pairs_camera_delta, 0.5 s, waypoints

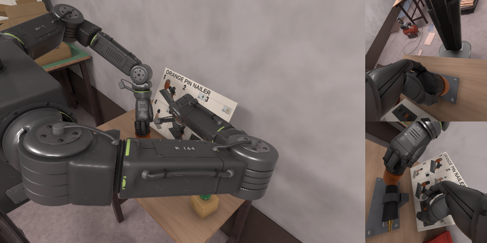R -18 40 870, -1 77 63, -9 -63 77, 31, tips 13 18 104, 20 62 106, 5 61 105, -8 34 56, -18 33 50. L -158 13 941, -5 59 81, -9 -81 58, 54, tips 12 -6 105, 21 -73 105, 5 -73 105, -8 -33 49, -18 -33 44. Base. Camera 795, 1 -78 -63

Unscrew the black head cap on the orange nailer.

R: position x=+0 y=+0 z=+0 grip=+1 thumb thumb_x=+0 thumb_y=+0 thumb_z=+0 index index_x=+0 index_y=+0 index_z=+0 middle middle_x=+0 middle_y=+0 middle_z=+0 ring ring_x=+0 ring_y=+0 ring_z=+0 little little_x=+0 little_y=+1 little_z=+0 | L: position x=+0 y=-1 z=+0 rotation rx=+1.6 ry=-58.9 rz=-48.2 grip=-15 thumb thumb_x=+3 thumb_y=-18 thumb_z=-1 index index_x=-2 index_y=+10 index_z=+0 middle middle_x=+0 middle_y=+11 middle_z=-2 ring ring_x=+0 ring_y=-1 ring_z=-1 little little_x=+0 little_y=+0 little_z=-1 | base forward=+0 left=+0 turn_left=+0.0
